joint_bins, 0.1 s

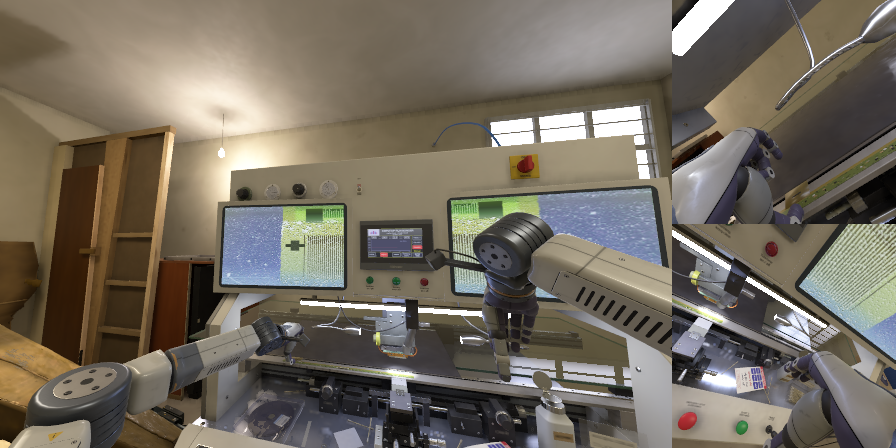R joints 114 6 -72 62 70 -98 53, 625 17 185, 0 0 -100, 100 0 0, 96, tips 15 -12 123, 21 106 124, 4 106 125, -13 107 122, -28 104 102. L joints 115 64 -118 69 61 -30 45, 728 570 28, 48 16 -86, -82 -27 -50, 41, tips 16 -9 117, 15 -85 118, 6 -43 75, -10 -40 66, -21 -39 60. Torso joints 466. Base. Camera 124 46 376, 85 52 10, 52 -85 0

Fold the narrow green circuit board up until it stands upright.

128 128 128 128 128 128 128 255 128 128 128 128 128 128 128 128 128 128 128 128 128 128 128 126 128 129 127 128 129 127 109 128 128 128 128 128 128 128 128 128 128 128 128 128 128 128 128 128 128 128
